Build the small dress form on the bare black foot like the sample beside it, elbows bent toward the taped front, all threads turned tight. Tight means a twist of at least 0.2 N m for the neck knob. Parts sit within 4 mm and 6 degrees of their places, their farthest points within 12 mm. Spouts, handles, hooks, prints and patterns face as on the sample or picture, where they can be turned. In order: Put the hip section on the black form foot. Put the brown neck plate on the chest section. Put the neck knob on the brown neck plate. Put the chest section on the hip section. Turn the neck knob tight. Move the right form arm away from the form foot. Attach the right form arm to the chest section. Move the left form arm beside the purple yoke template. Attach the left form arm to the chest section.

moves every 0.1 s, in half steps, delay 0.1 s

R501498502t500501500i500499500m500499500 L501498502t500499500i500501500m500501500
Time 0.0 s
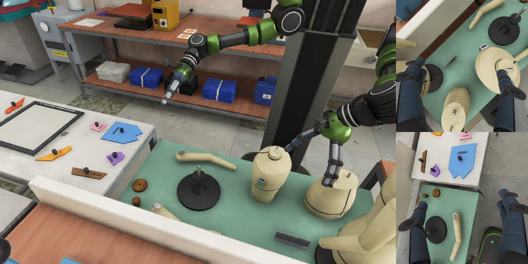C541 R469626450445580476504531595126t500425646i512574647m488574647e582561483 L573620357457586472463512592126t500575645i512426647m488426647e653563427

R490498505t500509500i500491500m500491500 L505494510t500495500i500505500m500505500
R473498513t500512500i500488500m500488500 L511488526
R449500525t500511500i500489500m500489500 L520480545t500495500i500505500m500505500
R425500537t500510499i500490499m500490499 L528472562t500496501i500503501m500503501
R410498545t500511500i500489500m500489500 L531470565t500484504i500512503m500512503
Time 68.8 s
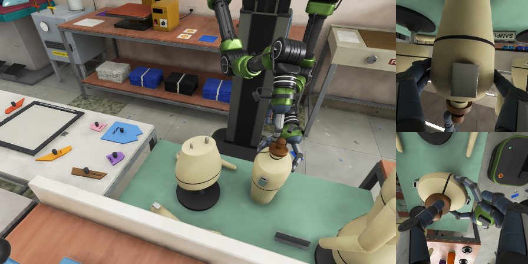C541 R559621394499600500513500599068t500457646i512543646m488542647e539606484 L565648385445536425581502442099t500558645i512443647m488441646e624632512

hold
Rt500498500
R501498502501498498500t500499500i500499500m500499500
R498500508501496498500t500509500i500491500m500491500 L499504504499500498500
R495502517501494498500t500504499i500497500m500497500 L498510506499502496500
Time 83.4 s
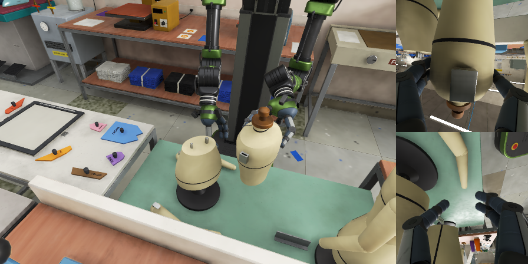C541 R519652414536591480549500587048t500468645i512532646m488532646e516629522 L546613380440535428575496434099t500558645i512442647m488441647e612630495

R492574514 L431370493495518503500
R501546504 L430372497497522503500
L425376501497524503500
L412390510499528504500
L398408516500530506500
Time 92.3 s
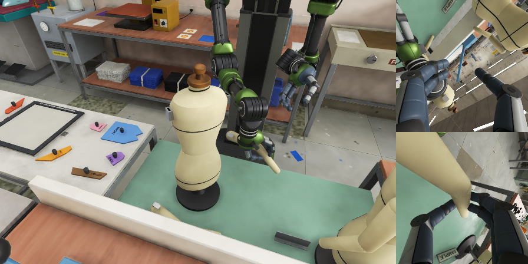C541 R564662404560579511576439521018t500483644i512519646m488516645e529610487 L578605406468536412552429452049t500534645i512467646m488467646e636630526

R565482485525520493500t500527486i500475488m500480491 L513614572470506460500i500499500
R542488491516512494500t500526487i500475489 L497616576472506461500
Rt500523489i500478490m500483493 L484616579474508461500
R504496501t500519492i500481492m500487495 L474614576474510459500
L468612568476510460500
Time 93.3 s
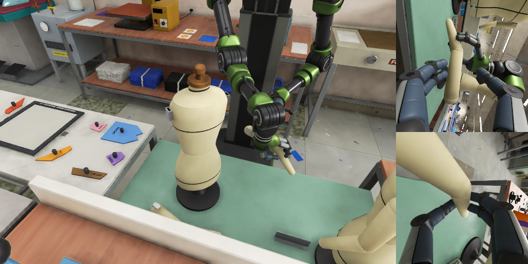C541 R577659401566573516574433499018t500482644i512519646m488516645e534600477 L575649429473518405500402482052t500535645i512466647m488466646e654624533

R499498502 L491510489
hold
hold
hold
hold
hold
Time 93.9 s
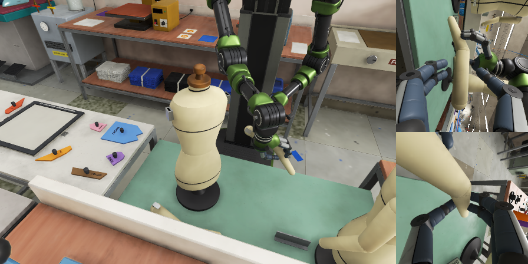C541 R577659401566573516574433499018t500482644i512519646m488516645e534599476 L573653426473517405496401483052t500535645i512466647m488466646e650626532

hold
R497498503 L497500503
hold
hold
R498498501 L498498501
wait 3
L491500481502498499500
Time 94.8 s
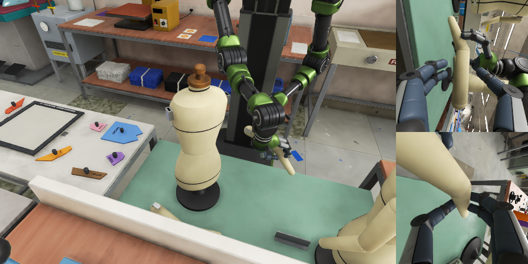C541 R576659401566573516574433499018t500482644i512519646m488516645e534600476 L572653426473517405496402483052t500535645i512466647m488466646e650626531

L485504458502496499500
L480508440502496499500
L480510440502496499500
L487506459
L493502479
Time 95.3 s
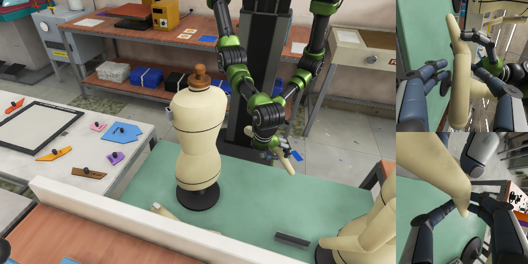C541 R576659401566573516574433499018t500482644i512519646m488516645e534599476 L569654417476519405496402481052t500535645i512466647m488466646e643628529

R499498504
hold
hold
hold
Lt500492500i500508500m500508500
Lt500488500i500512500m500512500
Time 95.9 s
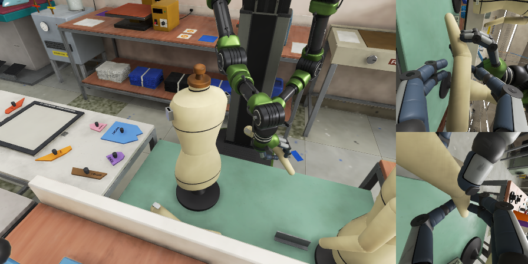C541 R576659401566573516574433499018t500482644i512519646m488516645e534600477 L569655415476519405495402481052t500535645i512466647m488466646e641629528

R499498502 Lt500488500i500512500
Lt500488500i500512500m500512500
Lt500496499i500503499m500503499
Lt500485494i500511496m500511496
Lt500473487i500520492m500520492
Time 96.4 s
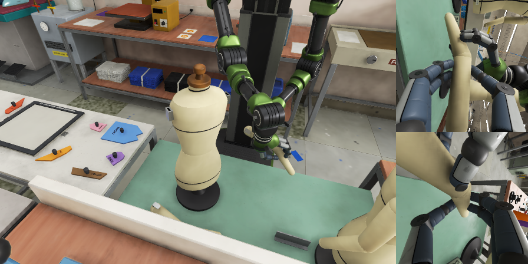C541 R576659401566573516574433499018t500482644i512519646m488516645e534600476 L569655415476519405495402481029t500524646i512477647m488477647e641629527

Lt500468483i500525489m500525489
Lt500470485m500525490
Lt500470485i500526489m500527489
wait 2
R498496501t500510497i500490497m500493498
Rt500501500i500499500m500499500
Rt500499500i500502500m500502500
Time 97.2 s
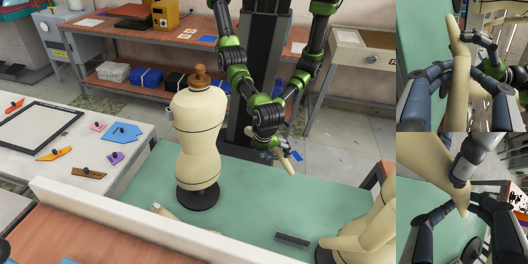C541 R576659401566573516574433499019t500482644i512519646m488516645e534600477 L569655415476519405495402481026t500520644i512478646m488477646e641629527

R498496501t500498500i500503500m500503500
Rt500497500i500504500m500504500
Rt500492500i500508500m500509501
Rt500488500i500509500m500511501
Rt500491500m500510501
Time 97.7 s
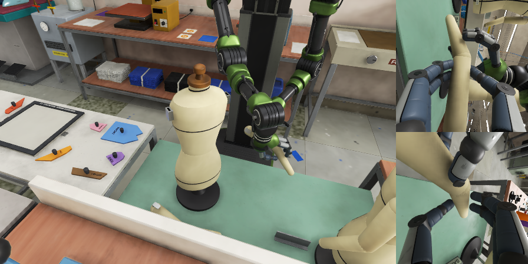C541 R576658401566573516574433499031t500475645i512525646m488522646e534599476 L569655415476519405495402481026t500520644i512478646m488477646e641629527

Ri500505500
Rm500504500
R491490502496498499500t500496500i500504500m500505500
R479474502488496499500
R462456504478494496500
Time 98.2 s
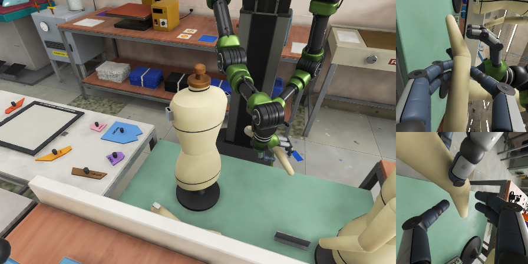C541 R575658401566573516574433500048t500467645i512532646m488532646e534600476 L569655415476519405495402481026t500520644i512478646m488477646e641629527

R449442512468492495500
R442434521462488495500
R440432529458488494500
R440432535456486494500 L495496503504500501500
R439436539456486494500 L490494505513498506500
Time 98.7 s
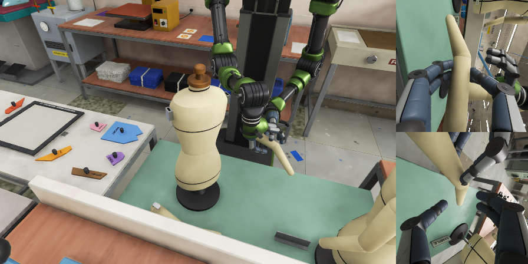C541 R565646403568573502571433521052t500465645i512534646m488534646e528611487 L569655415476519405495402481026t500520644i512478646m488477646e641629528

R436438542456486494500 L483490508524498511500
R430440547456486494500 L479484507533496516500
R426442549456486494500 L476478505541498518500
R420442554456486494500 L472472502543500516500
R418442555456486494500 L471468500546502515500
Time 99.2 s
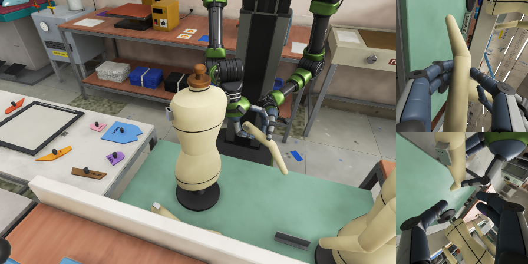C541 R551633412571569486566442548052t500465645i512534646m488534646e521622504 L566652416475536410504408462025t500520644i512478646m488477646e643629527

R415444557455486496500 L468464497546504513500
R418446555455488496500 L466460495546506513500
R422446555454488495500 L462456493544510513500
R425448551454488493500 L460452493544512513500
R429448551454488493500 L457448492544514513500
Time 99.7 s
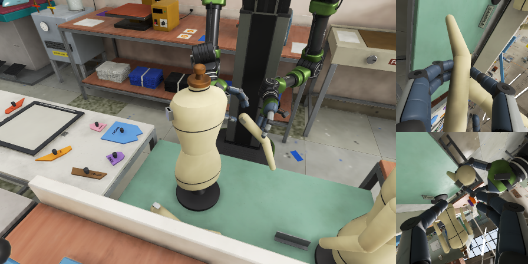C541 R534622422575560472558459570052t500465645i512534646m488534646e515628520 L559646415468560427510425434025t500520644i512478646m488477646e640630525

R432450547456488494500 L453444489544516513500
R434450548455488496500 L449442488542520514500
R437454545459488497500 L450438486540522513500
R445460540466490496500 L451436484540524513500
R460470530476494497500 L454434480539526515500
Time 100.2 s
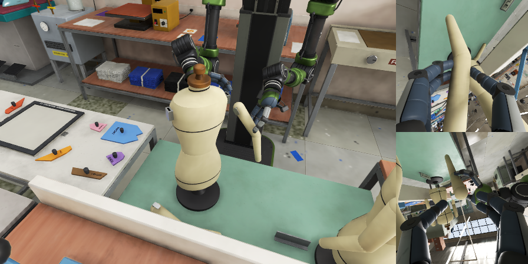C541 R520612432580547462551481584052t500465645i512534646m488534646e513631532 L549635413454575452507449414025t500520644i512478646m488477646e629632516

R479482517 L457432475539526517500t500471486i500526489m500528488
R491492508494498498500 L461432470536526519500
L464430467536526519500
L467426462534528520500
L471424456533528522500
